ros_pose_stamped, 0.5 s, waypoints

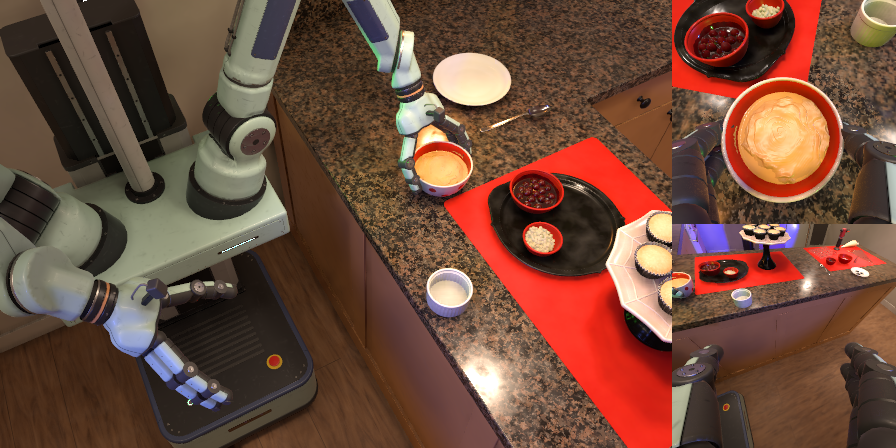R 512 19 1169, 35 67 -66, 90 -43 4, 152, tips 0 -92 177, 15 90 178, -15 90 178. L 237 603 966, 51 14 -85, 25 -97 0, 122, tips 0 73 177, 15 -74 178, -15 -69 179. Camera 978 26 2047, -54 23 -81, 45 89 -4
right_pose: {position: {x: 0.5116, y: 0.0192, z: 1.1693}, orientation: {x: -0.766, y: -0.492, z: -0.361, w: 0.205}}
right_gripper: {position: 0.1523}
right_thumb: {thumb_x: 0.0000, thumb_y: -0.0918, thumb_z: 0.1767}
right_index: {index_x: 0.0152, index_y: 0.0901, index_z: 0.1782}
right_middle: {middle_x: -0.0152, middle_y: 0.0901, middle_z: 0.1782}
left_pose: {position: {x: 0.2365, y: 0.6033, z: 0.9656}, orientation: {x: -0.954, y: -0.122, z: -0.273, w: 0.036}}
left_gripper: {position: 0.1217}
left_thumb: {thumb_x: 0.0000, thumb_y: 0.0729, thumb_z: 0.1771}
left_index: {index_x: 0.0152, index_y: -0.0736, index_z: 0.1780}
left_middle: {middle_x: -0.0152, middle_y: -0.0690, middle_z: 0.1786}

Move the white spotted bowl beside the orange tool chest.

right_pose: {position: {x: 0.5118, y: 0.0197, z: 1.1693}, orientation: {x: -0.766, y: -0.492, z: -0.361, w: 0.205}}
left_pose: {position: {x: 0.2366, y: 0.6034, z: 0.9646}, orientation: {x: -0.954, y: -0.123, z: -0.273, w: 0.033}}
left_gripper: {position: 0.1523}
left_thumb: {thumb_x: 0.0000, thumb_y: 0.0890, thumb_z: 0.1775}
left_index: {index_x: 0.0152, index_y: -0.0900, index_z: 0.1777}
left_middle: {middle_x: -0.0152, middle_y: -0.0896, middle_z: 0.1781}
